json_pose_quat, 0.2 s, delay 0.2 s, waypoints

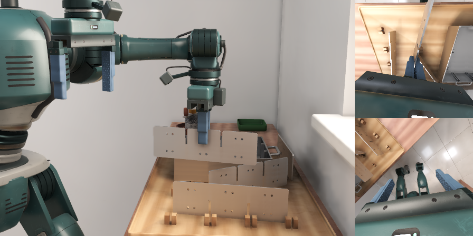R 354 -107 291, 0 0 -100, 0 -100 0, 110. L 440 171 156, 0 0 -100, -25 97 0, 3. Base. Camera 936 -726 397, -52 83 -19, 85 53 0
{"right": {"position": [0.354, -0.107, 0.291], "rotation": [0.000, -1.000, 0.000, 0.000], "gripper": 0.110}, "left": {"position": [0.440, 0.171, 0.156], "rotation": [0.001, -0.127, 0.992, -0.001], "gripper": 0.003}, "base": [0.000, 0.000, 0.000]}

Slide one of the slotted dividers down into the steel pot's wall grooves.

{"left": {"position": [0.414, 0.222, 0.167], "rotation": [0.001, 0.019, 1.000, 0.002], "gripper": 0.001}}
